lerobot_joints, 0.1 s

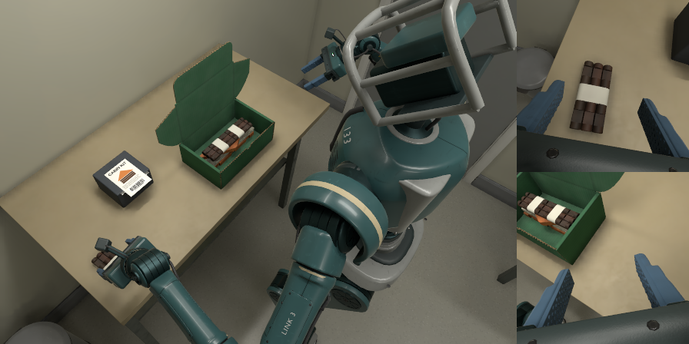R joints -8 49 22 137 -106 78 -11, 390 -269 190, 57 47 -67, 64 -77 1, 68. L joints -27 60 25 114 -129 52 17, 443 483 96, 70 6 -72, 7 -100 -2, 82. Torso joints 440. Base. Camera -5 572 973, 31 -48 -82, -80 -60 5
{"right_j1.pos": -8.3, "right_j2.pos": 48.6, "right_j3.pos": 21.8, "right_j4.pos": 136.6, "right_j5.pos": -105.8, "right_j6.pos": 77.7, "right_j7.pos": -10.7, "right_grip.pos": 62, "left_j1.pos": -27.2, "left_j2.pos": 60.4, "left_j3.pos": 24.5, "left_j4.pos": 113.9, "left_j5.pos": -128.7, "left_j6.pos": 52.5, "left_j7.pos": 16.7, "left_grip.pos": 75, "t1.pos": 439.5, "forward.pos": 0.0, "left.pos": 0.0, "turn_left.pos": 0.0}

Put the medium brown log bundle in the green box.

{"right_j1.pos": -8.2, "right_j2.pos": 48.7, "right_j3.pos": 21.7, "right_j4.pos": 136.5, "right_j5.pos": -105.8, "right_j6.pos": 77.7, "right_j7.pos": -10.7, "right_grip.pos": 62, "left_j1.pos": -26.6, "left_j2.pos": 60.4, "left_j3.pos": 23.5, "left_j4.pos": 113.2, "left_j5.pos": -129.0, "left_j6.pos": 51.9, "left_j7.pos": 16.6, "left_grip.pos": 75, "t1.pos": 439.5, "forward.pos": 0.0, "left.pos": 0.0, "turn_left.pos": 0.0}
